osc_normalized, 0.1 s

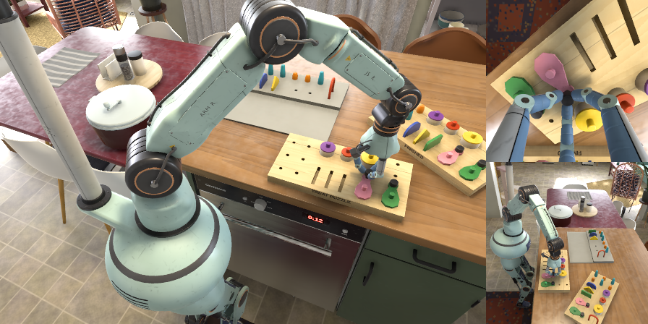R 338 -430 983, -4 2 -100, 89 46 -3, 15, tips 0 -15 145, 14 8 145, -12 7 145. Base. Camera -344 -430 1690, 59 35 -73, 45 -89 -6

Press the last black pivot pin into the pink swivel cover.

[-0.002, 0.001, -0.013, 0.000, 0.000, 0.000, 1.00, 0.000, 0.013, -0.007, -0.017, -0.004, -0.017, 0.012, -0.010, -0.013, 0.000, 0.000, 0.000]
